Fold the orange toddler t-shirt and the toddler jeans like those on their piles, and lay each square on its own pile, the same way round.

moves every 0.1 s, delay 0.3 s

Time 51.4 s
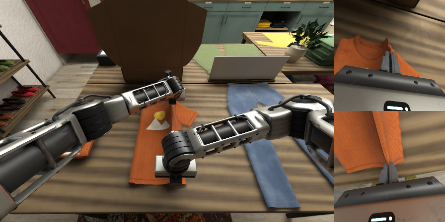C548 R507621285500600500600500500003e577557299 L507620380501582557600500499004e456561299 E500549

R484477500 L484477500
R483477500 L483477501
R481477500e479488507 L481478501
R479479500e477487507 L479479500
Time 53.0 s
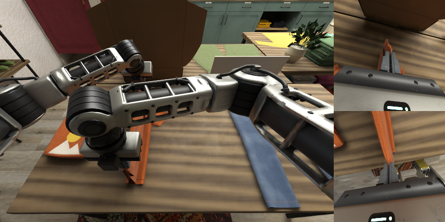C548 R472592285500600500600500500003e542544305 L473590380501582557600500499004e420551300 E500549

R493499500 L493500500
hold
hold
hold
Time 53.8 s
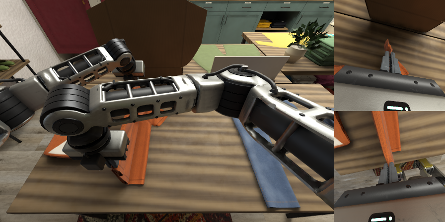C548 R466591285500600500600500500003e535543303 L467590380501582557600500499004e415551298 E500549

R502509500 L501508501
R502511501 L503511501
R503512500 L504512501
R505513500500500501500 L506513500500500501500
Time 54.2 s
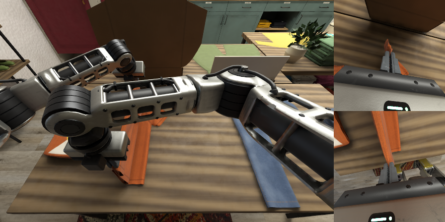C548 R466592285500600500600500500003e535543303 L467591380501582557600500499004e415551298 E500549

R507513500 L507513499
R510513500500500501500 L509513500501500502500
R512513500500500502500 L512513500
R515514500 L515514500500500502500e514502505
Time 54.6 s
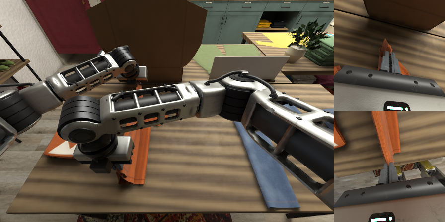C548 R468597285499600500600501500003e538546303 L469596380500582557600500499004e417553298 E500549

R516514500500500502500 L517514500
R518514500 L519513500500500502500
R519514500500500502500 L520514500500500502500
R520514500 L520514500500500502500
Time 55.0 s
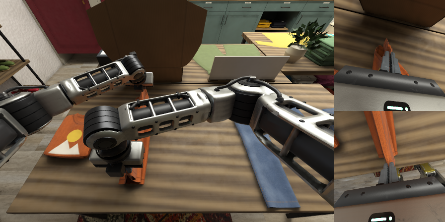C548 R473603285497600501600503500003e544549304 L474602380498582557600503499004e422555299 E500549

R520514500500500502500 L519515500500500502500
R519515500e523504499 L519515499500500502500
R518516500500500502500 L518515500
R517516500500500502500 L517515500500500502500
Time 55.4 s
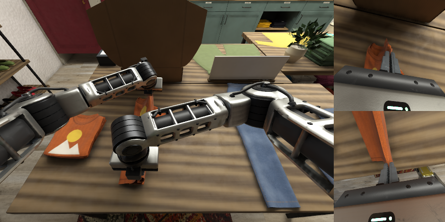C548 R482609285494600501600506500003e553553304 L483608380496582557600506499004e431557300 E500549

R516515500500500502500 L517515500
R516515500 L517515500501500502500
R516515500500500502500 L516515500
R515514500 L515514500500500502500
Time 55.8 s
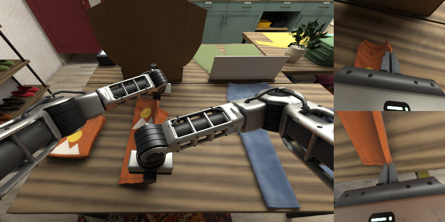C548 R489616285491600501600509500003e563555302 L491615380493582557600509500004e440559301 E500549

R514513500500500502500 L514513500
R513513500 L513512499500501501500
R512512500500500501500 L512511499500501501500
R511510500500500501500 L512510500500500502500
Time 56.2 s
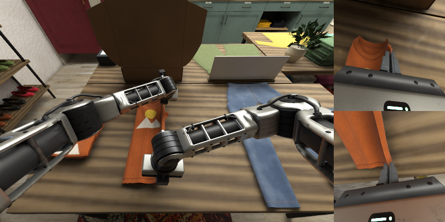C548 R496622285489599501599511500003e571558300 L497621380491581557599511500004e450561300 E500549

R510509500 L511509500
R508509500500500501500 L509508500
R506507500 L506507500500500501500
R504504500
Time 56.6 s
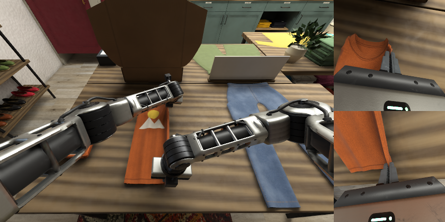C548 R501627285487599501599513500003e578560297 L503626380490581557599513499004e459562299 E500549

hold
hold
hold
hold
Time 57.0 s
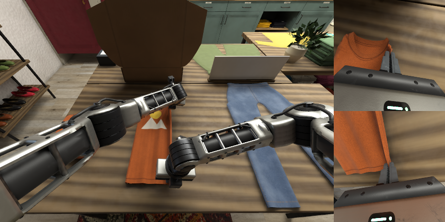C548 R504630285486599501599514500004e581561296 L505628380489581557599514499004e465562297 E500549

R500500500500500500540 L501500500500500500540
R501499500500500500540 L502500501500500500540
R502499500500500500540 L502499501500500500540
R502498500 L502498500500500500519
R502495500e502494503 L502496500500500499500
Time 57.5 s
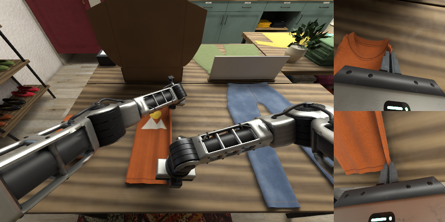C548 R504630285486599501599514500015e581561296 L505628380489581557599514500006e465562297 E500549

R503491500500500499500 L502493500
R503486500500500498500 L502487500500500498500
R503481500 L502482500500500498500
R502480500500500499500 L501481500500500498500e487493506
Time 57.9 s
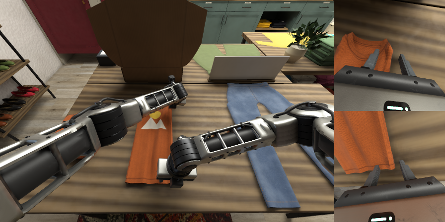C548 R504629285486599501599514500055e582559296 L506627380489581557599514499055e466561297 E500549

R502483500500500498500 L501483500e491492506
R501491499 L501490500
R500497500
hold
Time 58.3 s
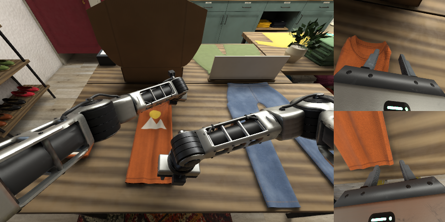C548 R506621285488599501599512500055e582555298 L507620380491581557599511500055e461559299 E500549

hold
R503497501500497500500 L491496497499503499500
R506494502501494500500 L482493494498506499500
R506493504502492499500 L476492492498508499500
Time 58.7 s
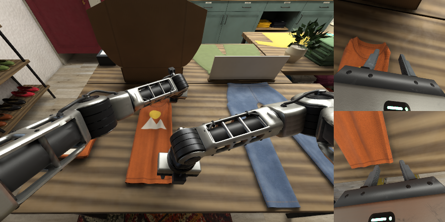C548 R506619285490599501599510500055e582554299 L507618380492581557599511500055e460558300 E500549

R507493505503491499500 L476491490498509499500
R508492505503490499500 L474490490498510499500
R508491505503490499500 L474490489497510499500
R508491507503490499500 L473491488497510499500
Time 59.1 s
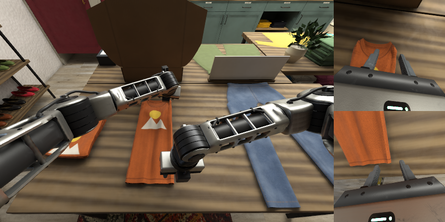C548 R508616286490599502599510509055e584552299 L499615377498583556599509490055e448559301 E500549

R508491508503489499500 L473491488497511499500
R507492509503489498500 L474491488497512499500e463491492
R506492510503489498500 L475491488497512499500
R506493511503488499500 L476492487497512499500
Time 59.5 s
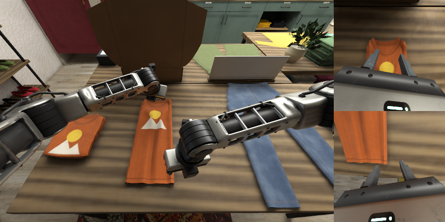C548 R512612289491599505597508525055e587547299 L488611372508585553596507475055e429559299 E500549

R505494511504487499500 L478493486497512498500
R504495512504487499500 L480495485496512499500
R503496513504487499500e502488501 L483497485496513499500
R502498514503486500500 L487498486497514500500
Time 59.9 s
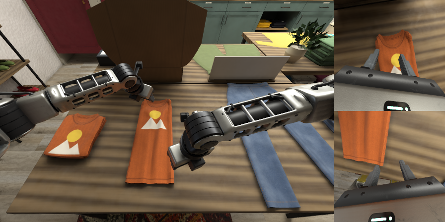C548 R515609293492599508591504542055e589543299 L477607367518587547590504457055e414556295 E500549

R501500515503485501500 L489499485498515501500
R500500516502484502500 L491500485498517501500
R500500517502483503500 L492500484498517502500
R499500518502483504500 L492501484499517503500
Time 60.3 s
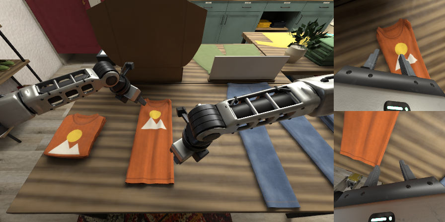C548 R516608299490599512580501560055e591538299 L470605360527588538580501440055e404553290 E500549

R500500519502483504500 L492501484499517502500
R499499520502483503500 L493501484498517502500
R499499520502484503500 L494501485498516502500
R498500521502484503500 L494501486499516503500
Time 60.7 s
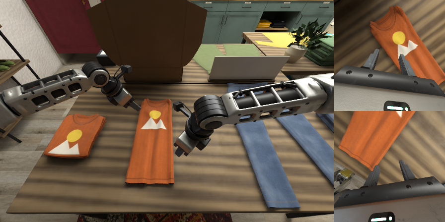C548 R516608306484598511565502576055e595536297 L467605354533590529564502423055e399552286 E500549

R498500522502484503500 L495501485499516503500
R497500522502485503500 L496502485499515502500
R497500521502486503500e498496502 L496502486499514502500
R497500520502486503500 L497502487499514502500
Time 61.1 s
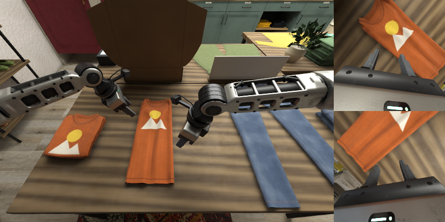C548 R515608316476597509541502591055e596535296 L464606347536592518540502409055e396551284 E500549

R497499521501486503500 L498502487499514502500e498495500
R497500520501487502500 L498503487499513502500
R497500519502488502500 L498502489499511501500
R496500517502489502500 L499502490499510501500
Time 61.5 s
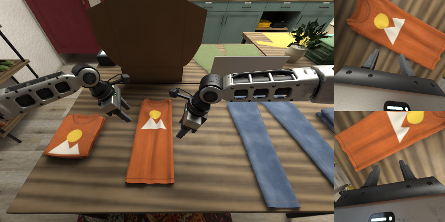C548 R514608325470595505521501598055e595534297 L462606341536593509520502402055e394550283 E500549

R496500515501491502500 L500502491499509501500
R498501509500495501500 L500502494499506501500
L500501498
hold
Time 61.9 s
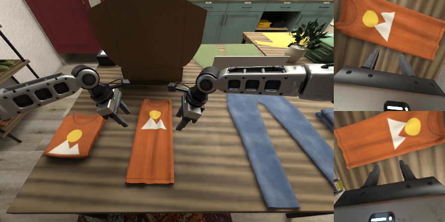C548 R512608333466594501503500600055e592536299 L462608336535594502503501400055e393549282 E500549

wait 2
R501500500 L501500501 B500500501
R502500500 L502500501 B500500503
R502500500 L502500501 B500500506
R503500500 L503500501500501500500 B500500508
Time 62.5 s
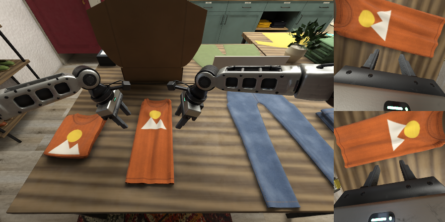C548 R512608334466594500501500600055e591537299 L462608335534594500499500400055e394549283 E500549

R504500500500501500500 L504500501 B500500510
R506500499500502500500 L506500502500502500500 B500500512
R507500499500502500500 L508500502500502500500 B500500514
R509500499500502500500 L509500503500502500500 B500500516
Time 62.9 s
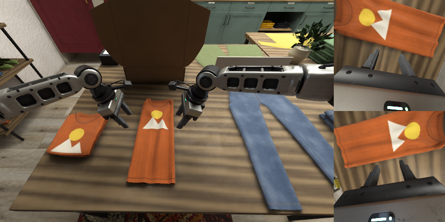C548 R513608334466594500501500600055e592537299 L463608335534594499499500400055e395549284 E500549

R511500499500503500500 L510500503500503500500 B500500517
R512500498500503500500 L512500503500503500500 B500500519
R513500497500503500500 L514500504500503500500 B500500520
R514500498500504500500 L515500504500504500500 B500500521
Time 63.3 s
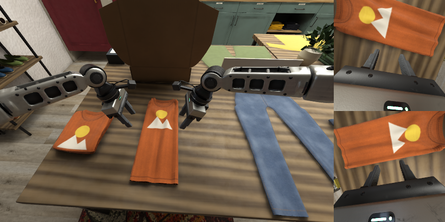C548 R517608334466594502504500600055e595537297 L466608336534594498495500400055e397550286 E500549

R515500498500504500500 L516500504500504500500 B500500522
R516500497500504500500 L516500504500504500500 B500500523
R516500496500504500500 L517500504500504500500 B500500524
R517500496500505500500e513496490 L518500504500504500500 B500500524
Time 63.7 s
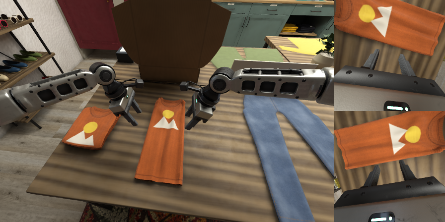C548 R523608333466594504510500600055e600536293 L472608338534594496490500401055e402551290 E500549

R517500495500505500500e512496490 L519500504501504500500 B500500524
R518500495500504500500e514496488 L519500503501505500500 B500500523
R518500495500504500500 L519500502500505500500 B500500523
R518500495500505500500 L519500502500505500500 B500500523
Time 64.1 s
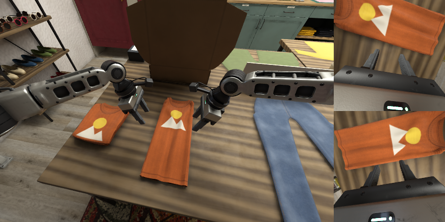C548 R530608331466594506517499599055e606535289 L480608340534594494484500401055e409552294 E500549

R517500495500505500500 L519499503500504500500 B500500522
R516500494500504500500 L519500502500504500500 B500500520
R516500494500504500500 L518500501500504500500 B500500519
R515500494500504500500 L517500501500504500500 B500500518
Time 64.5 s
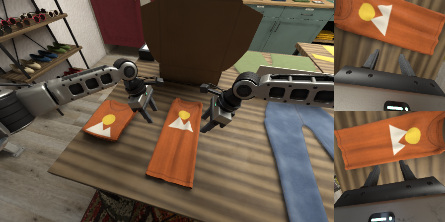C548 R538608329467594509523499597055e611534284 L488608341533594492477500403055e416552298 E500549

R514500494500504500500 L516500501500504500500e514497506 B500500516
R513501494499503500500 L515500501500504500500 B500500514
R512501495499503500500 L513500500500503500500 B500500512
R510500496500503500500 L512500500500503500500 B500500511
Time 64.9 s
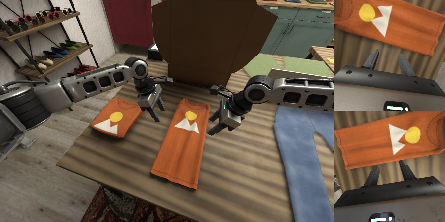C548 R544607327467594511529499596055e616534278 L496608341533594490471500404055e423552301 E500549

R508500496500503500500 L510500500 B500500508
R507500496 L508500500500502500500 B500500506
R507500497500501500500 L507500500 B500500504
R505500498500501500500 L506499500500501500500
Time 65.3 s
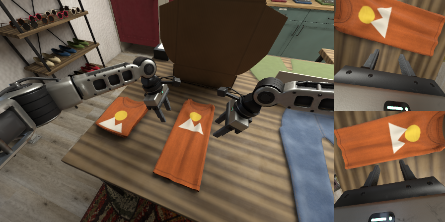C548 R549607324467594512534500594055e619533274 L502608341532594488466500406055e428552302 E500549

R504500498500501500500 L504500500500501500500
R503500498500501500500 L503500500
L503500500
hold
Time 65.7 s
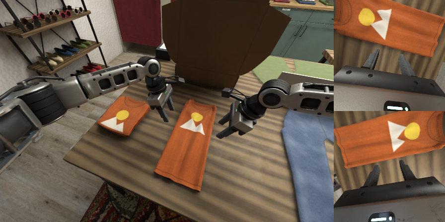C548 R552608323468594513536500593055e621533271 L505608341532594487464500407055e431551303 E500549

hold
hold
R496504502 L504504498
R493508503500500499500 L508508497500500501500
R490512504499500498500 L511512496501500502500
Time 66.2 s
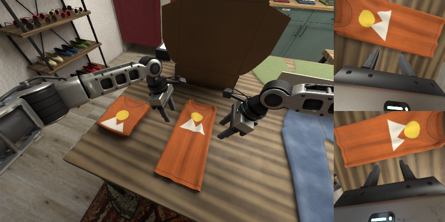C548 R552608323468594513536500593055e621533271 L506608341532594487464499407055e432551303 E500549

R489513506499500498500 L512514496501500502500
R487515506499500497500 L513516495501500502500
R487517505499500497500 L513516495501500503500
R489517505499500497500 L511517495501500503500
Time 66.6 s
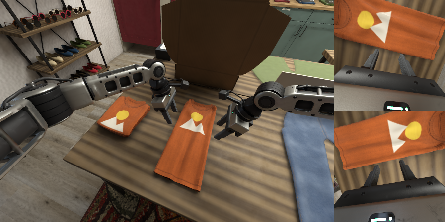C548 R550611324469594512536500593055e619534274 L508610340530594488464500407055e435553303 E500549

R491517505499500497500 L510518496501500503500
R494517503499500498500 L507518498502500502500
R496517501499500498500 L505517498501500501500
R497517501 L502516499501500501500
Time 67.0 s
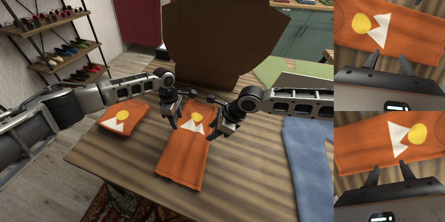C548 R544618326473596510536500593055e613538281 L514618338527596489464499407055e441555303 E500549

R498515501 L502515499
R499513500 L501514499
R500512500 L501512500
R499510500 L501509500
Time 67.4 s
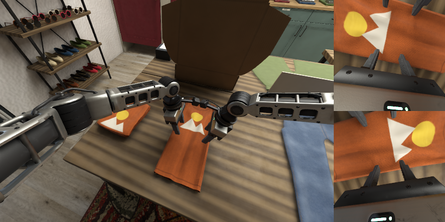C548 R542625327476597509536500593055e609542285 L516625337524597491464500407055e445558302 E500549

R500508500e498500502 L500507500
R500504500 L499505500
hold
hold
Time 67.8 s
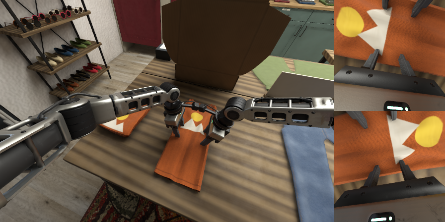C548 R542630327476597509536500593055e608544286 L517630337524597491464500407055e447561300 E500549

R500502500500500500497 L500502500499500500497
hold
R500502500500500500497 L500502500500500500497
hold
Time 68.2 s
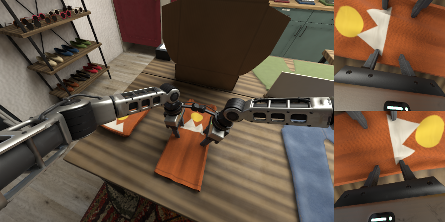C548 R542631328476597509536500593055e607544286 L517631337524597491464501407055e447561300 E500549

R501502499500500500497 L499502500500500501497
hold
R501502499499500500497 L499502500500499500497
hold
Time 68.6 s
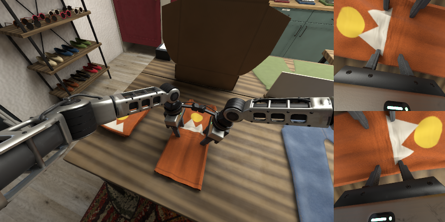C548 R542631328476597510536500593046e607544286 L517631337524597491463500407047e447561300 E500549

R500502500500500500497 L499502500500500500497
hold
R501502499500500500497 L499502500499500500497
hold
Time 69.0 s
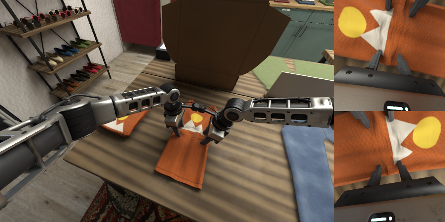C548 R542631328476597509536500593043e607544286 L517631337524597491464501407044e447561300 E500549

R501502500499500500497 L500503500500500501497
hold
R500502500500500500497 L499502500500500500497
hold
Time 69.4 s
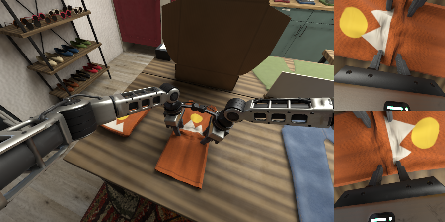C548 R542631328475596510536500593035e607544286 L517631337525596491464500407035e447561300 E500549

R501502499500500499497 L499502500500500500497
hold
R500502499499500500497 L499502500500500500497
hold
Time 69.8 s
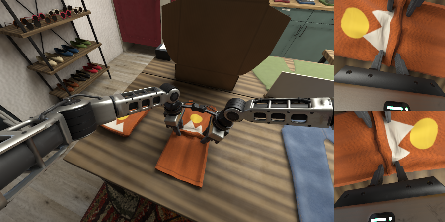C548 R542631328475596510536500593029e607544286 L517631337524597491464500407030e447561300 E500549

R501502499500500500497 L500503500499500500497
hold
R501502500499500500497 L499502500500500501497
hold
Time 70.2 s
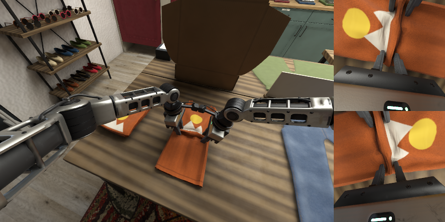C548 R542631328476597510536500593024e607544286 L517631337525597491464501407024e447561300 E500549

R500502500500500500497 L499503500500499500497
hold
R501502499500500500497 L500503500500500500497
hold
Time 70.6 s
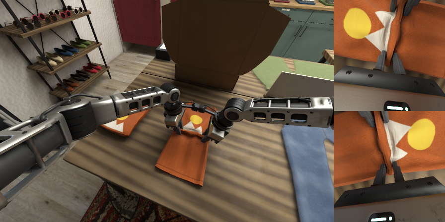C548 R542631328475596509536500593018e607544286 L517631337524597491464500407019e447561300 E500549

R501503499499500500497 L499503500499500500497
hold
R500503499499500499497 L499503500500500501497
hold
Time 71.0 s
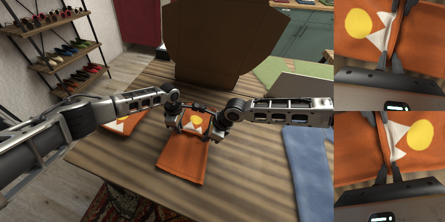C548 R542631328475596510536500593013e608544286 L517631338524597491464501407014e447561300 E500549

L500503500500500500497
R501503499500500500497
hold
hold
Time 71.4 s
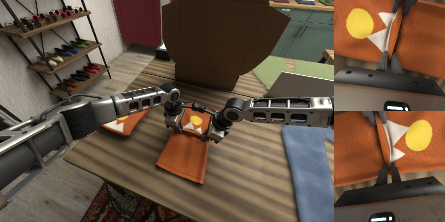C548 R542631328476597509536500593011e607544286 L517631338524597491464500407009e447561301 E500549

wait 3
R501498499499500500497 L499498500500500500497
R501494499499500500504 L499493500500500500504
R501489500500500500504 L500489500500500500504
R501485500500500500500 L500485500e497490505
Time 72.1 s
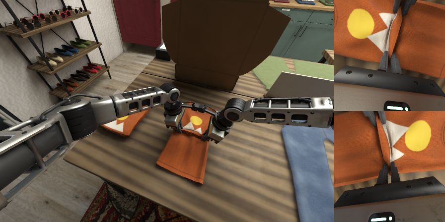C548 R542631328476596510536500593009e607544286 L517631337524597491464500407009e447561300 E500549

R500482500 L500482500
R501481500 L499481501
R500480500 L499480500
R500479500 L500478500
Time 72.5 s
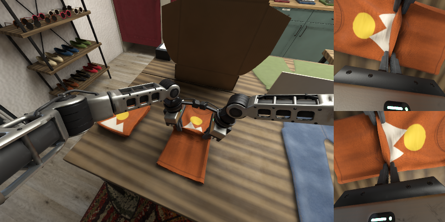C548 R542626327476597509536500593007e609542285 L517626337524597491464501407007e445559301 E500549

R500477499 L500477500
R501476500 L500476500
R500475500 L499475500
R500475500 L499475501
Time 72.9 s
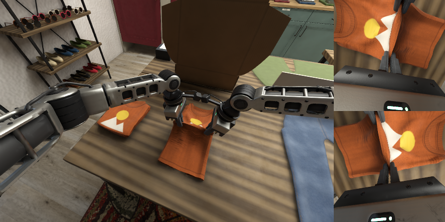C548 R542617327476597509536500593007e611538284 L516617337524597491464501407007e443555303 E500549

R500474500e502487499 L499474501
R500474500e502486499 L499474500
R500474501 L499473501
R500474501 L499474501
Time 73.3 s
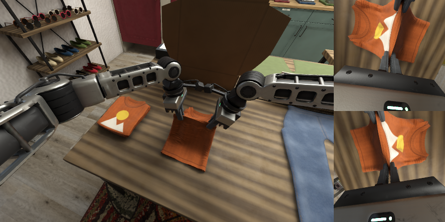C548 R542607327476597510536500593007e613534283 L516607337524597491464501407007e441550305 E500549

R500474501 L500474501
R500474502 L500474502e501484504
R499475502 L499475502e501483504
R499476502 L499476502
